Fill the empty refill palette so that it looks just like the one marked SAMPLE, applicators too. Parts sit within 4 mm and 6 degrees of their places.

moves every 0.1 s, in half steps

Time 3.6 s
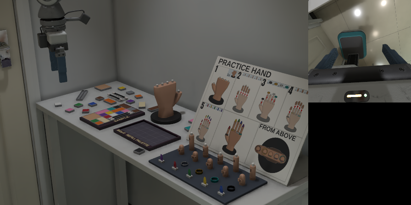C521 R428610590500600500535500406110e348504595

hold
B503500500
B509500500
B518500500
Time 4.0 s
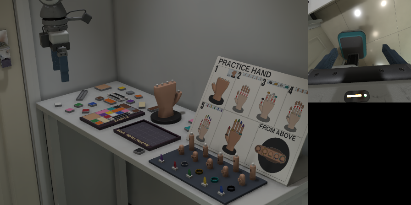C521 R430610591500600500535500406110e350504596

B527500500
B534500499
B540500499
B546500499
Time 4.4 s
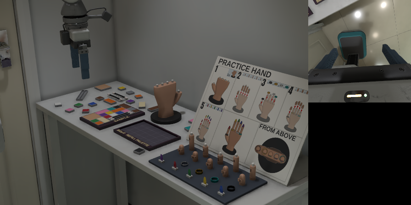C521 R443610596500600500535500406110e363504601

B549500499
B550500498
B550500498
B547500498
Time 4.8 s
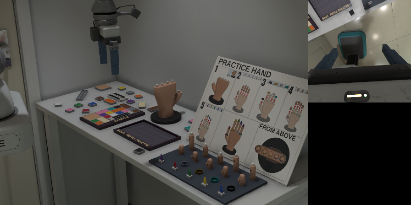C521 R465610604500600500535500406110e382504608

B543500497
B537500497
B529499497
B521499497
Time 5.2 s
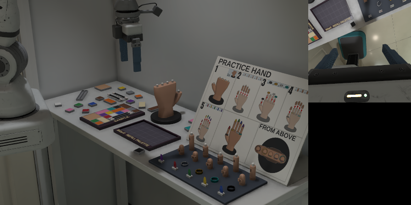C521 R479610609500600499535500406110e397504614

B512499499
hold
hold
hold
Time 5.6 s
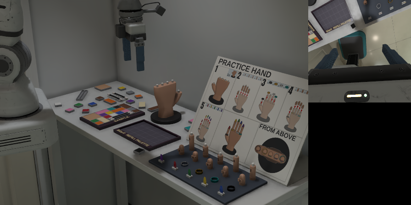C521 R480610609500600500535500406110e400504615

hold
hold
hold
R495506512500500500460 B500500500
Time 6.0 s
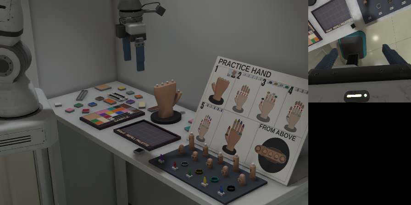C521 R480610609500600500535500406110e400504615

R490514531500500500460
R481526556500498500460
R474536578500494500460
R468544595501492502460
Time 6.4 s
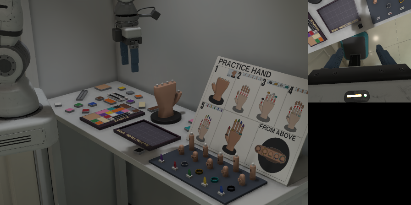C521 R476616623500600499537499407076e400504616

R465550606503492501460
R464552609502492499466
R463552607502490499500
R461550608502490499500
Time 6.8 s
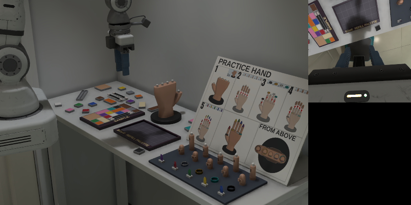C521 R468627646500600499543499410040e404505621

R462552610503490501500
R464552609501488502500
R465552611501488502500
R465550611503486501500
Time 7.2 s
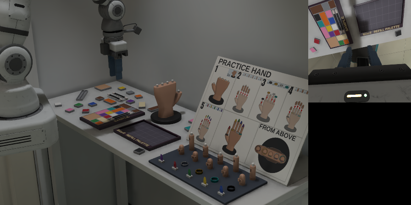C521 R461638669500600499551499414038e411508633

R464550609502486499500
R464552609502488499500
R462552610503488501500
R465552611503488501500
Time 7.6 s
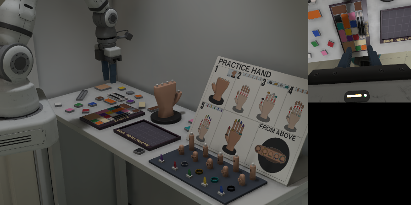C521 R454648690500600499558499418038e417514649

R465552611503488501500
R465552611503488501500
R464552609502488499500
R464550609502488499500
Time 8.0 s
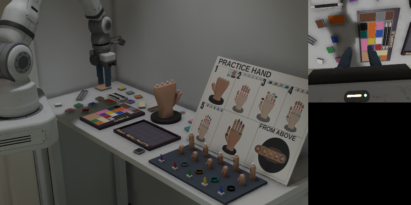C521 R446660716500600499566499425038e418524668

R463552611501488502500
R465552611501490502500
R466554608503492501500
R468556595502494499500
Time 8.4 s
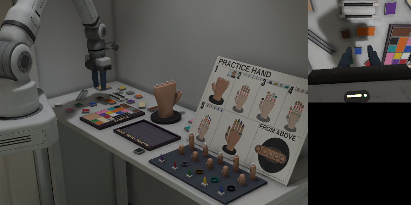C521 R438672738500600500571500429038e416537685

R474558578502494499500
R486550549
R495538521
R500520504
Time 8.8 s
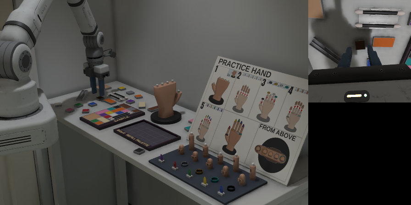C521 R435681747500600500572500431038e415548694

hold
hold
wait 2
R503502501
R505506502
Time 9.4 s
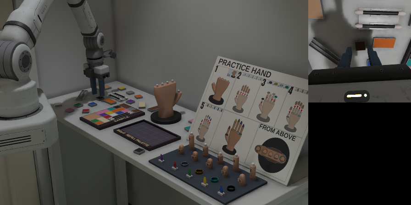C521 R436682747500600500572500431038e416549694

R506512503
R505514502
R503512501
R500508500
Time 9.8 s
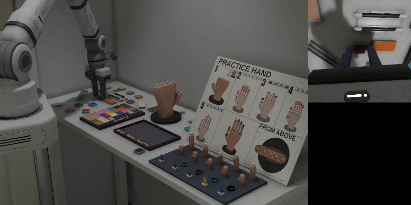C521 R437684748500600500572500431038e416551696

R500506500
R500502500
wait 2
R500500500500500500487
hold
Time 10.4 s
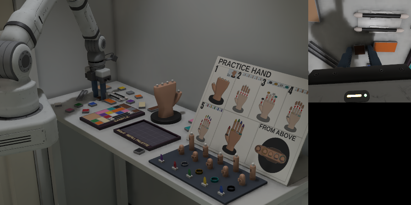C521 R437685748500600500572500431038e417551696

hold
hold
hold
hold
R499492498
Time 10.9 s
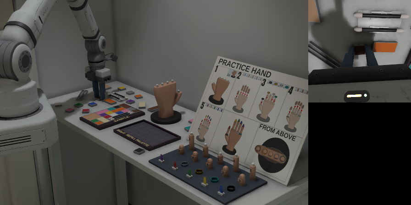C521 R437685748500600500572500431027e417551696

R501478497
R510462481
R524452453
R537458423500502500500
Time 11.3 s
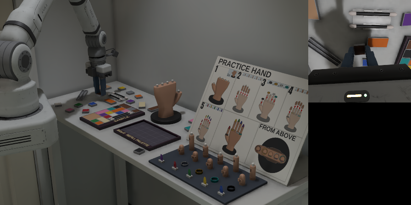C521 R439678743500600500572500431027e417545691

R548476401
R553494389498504501500
R554500386498504501500
R554500386500504500500
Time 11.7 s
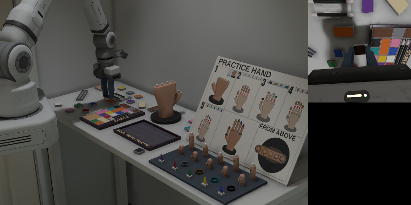C521 R450675720500600500570500429027e425536680

R554498386500504500500
R556500385497506499500
R557500387497506499500
R555500388499504498500
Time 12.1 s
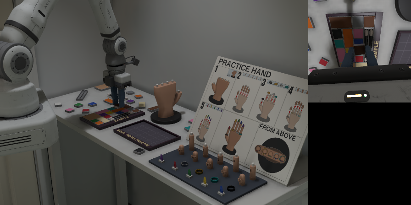C521 R461675696500600500568500426027e435532667

R555500388500504500500
R555500388500504500500
R557500387499506498500
R556500385
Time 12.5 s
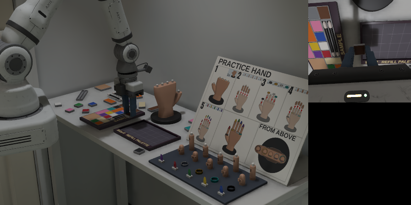C521 R473675672500600501565501424027e444530653

R557500387497504499500
R557500387497504499500
R557500387498504501500
R555502392500504500500
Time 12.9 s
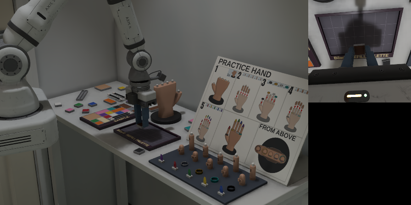C521 R484675647499600501563501422027e452530637

R551508401
R538516424497502499500
R523522458
R509520484
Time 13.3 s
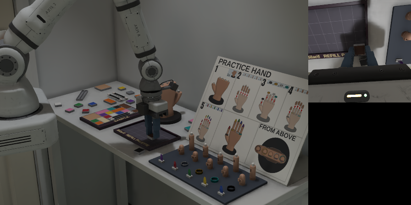C521 R492678631499600500562501421027e458533626

R503510496
hold
hold
hold
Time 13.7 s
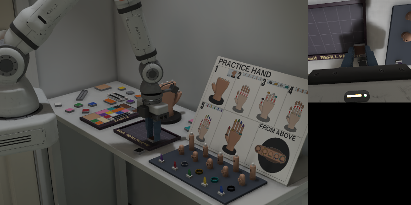C521 R492680631500600500562500421027e459534626

hold
R500506500
R497510499
R497512499
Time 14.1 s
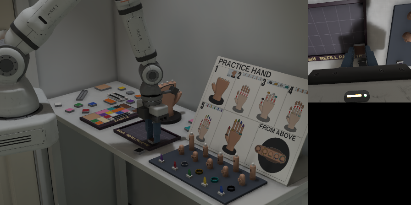C521 R492681630500600500562500421027e459535626

R500512500
R501512497
R500512496
hold
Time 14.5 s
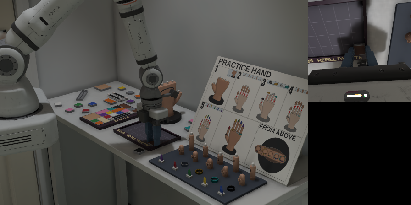C521 R492684630500600500562500421027e461537626

hold
hold
R500500500500500500510
hold
hold
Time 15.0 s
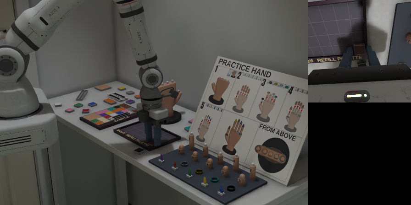C521 R492684630500600500562500421037e461537626

hold
R500492500
R499480503
R489470522
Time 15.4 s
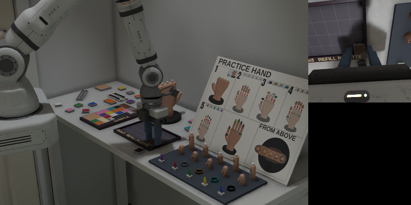C521 R492682630500600500562500421037e460536626

R476466552
R465470581500502500500
R456480599
R452490608500502500500
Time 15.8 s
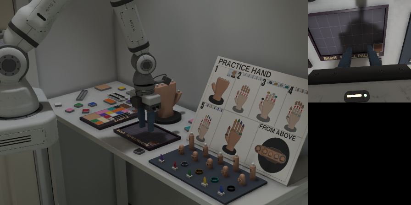C521 R485676646500600500561500421037e452530636

R451496611
R451498611502502499500
R454498612503504501500
R457500613
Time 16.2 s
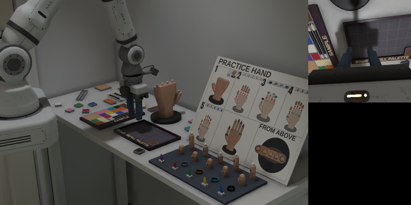C521 R475675669500600500559500420037e445530652

R462500614501502502500
R468500616500502500500
R471500618500504500500
R479500619
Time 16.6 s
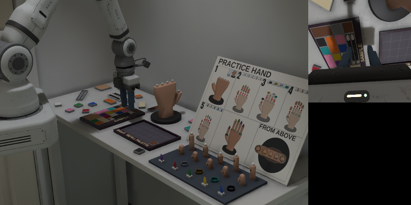C521 R469675691500600499558499419037e438533666

R484500621503502501500
R490502619503502501500
R496500621503504501500
R500500621
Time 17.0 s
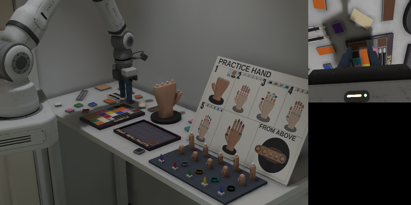C521 R466675720500600500556500417037e433540678

R502500620
R503502622500502500500
R503504622
R503510614
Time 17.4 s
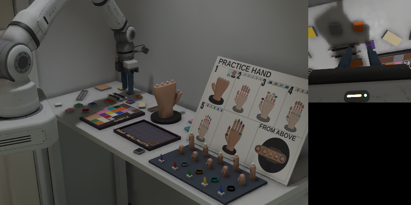C521 R467676746500600499555499416037e431552689

R503516601503502501500
R502522574
R502526538
R502522512
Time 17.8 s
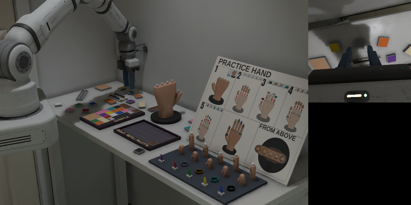C521 R467680762500600500554500416037e431565697

hold
hold
hold
hold
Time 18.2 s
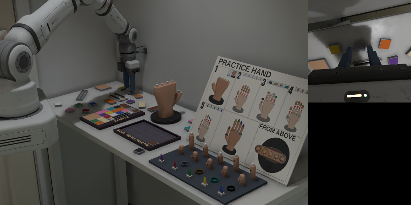C521 R468681762500600500554500416037e431566697

hold
R499508498
R501516497
R501518497
R500514500
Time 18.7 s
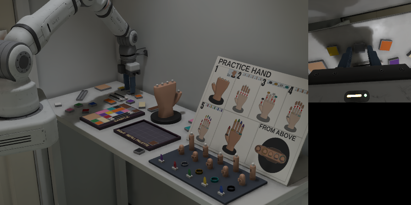C521 R468684762500600500554500416037e432568698

hold
R500502500
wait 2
R500500500500500500488
hold
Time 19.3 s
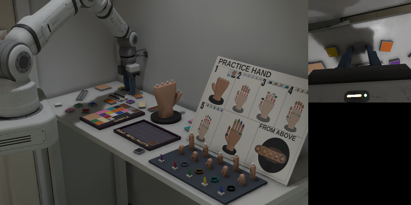C521 R468685762500600500554500416037e432569698

hold
hold
R500496500
R499486498
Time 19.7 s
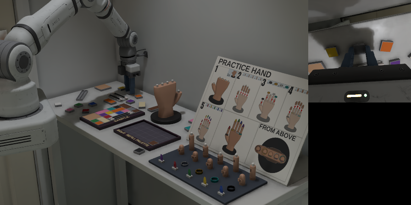C521 R468685762500600500554500416027e432568698

R499472489
R495462462
R491458430
R487468402500498500500
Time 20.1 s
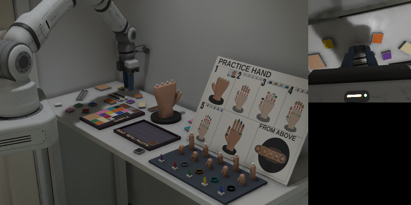C521 R467678754500600501554501416027e431558693

R486480387
R485490381497498499500
R485496381497498499500
R485498381
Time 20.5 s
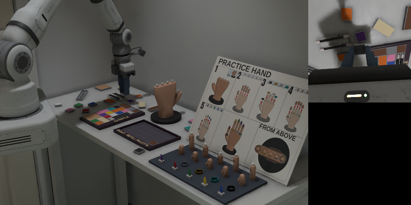C521 R463675730500600500555500417027e431543682

R488500379498498501500
R495500379500496500500
R503500380500496500500
R514498380
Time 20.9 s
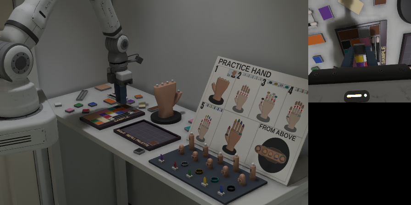C521 R462675704500600501557501418027e434534671

R524500382498498501500
R535500385498496501500
R544500389
R553500393497498499500
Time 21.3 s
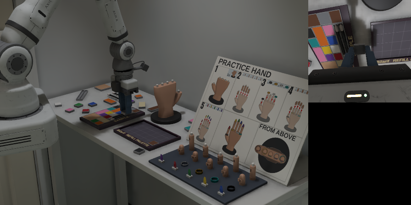C521 R469675679500600501559501419027e441530657

R561500396497498499500
R568500399499496498500
R570500400
R570502400
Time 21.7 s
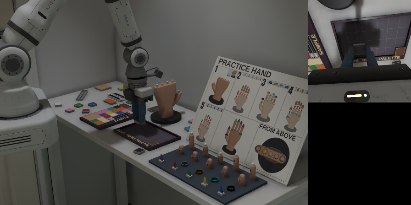C521 R482675657500600501561500421027e450530643

R570504402498498501500
R565510410
R554516425
R535520451
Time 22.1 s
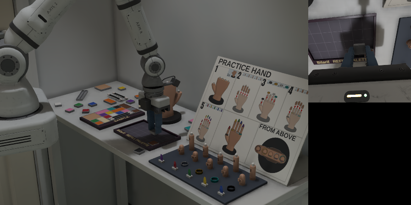C521 R495677638499600501561501421027e457534630

R519522476
R508516493
hold
hold
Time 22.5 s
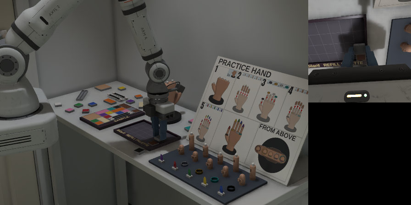C521 R497681635500600500561500421027e460536629

hold
hold
R500502500
R500504500500498500500
R500508500
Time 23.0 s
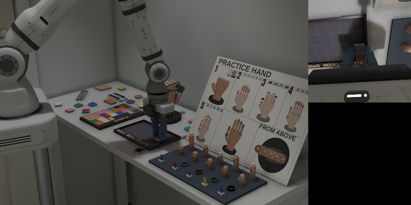C521 R497681635500600500562500421027e461537629

R500512500
R499512498
R498508496
R498504496
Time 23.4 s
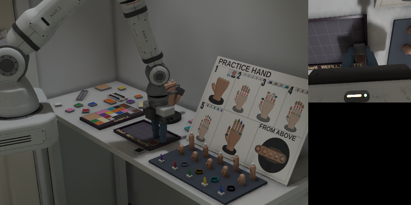C521 R497683634500600500562500422027e462538629

hold
hold
hold
R500500500500500500510
hold
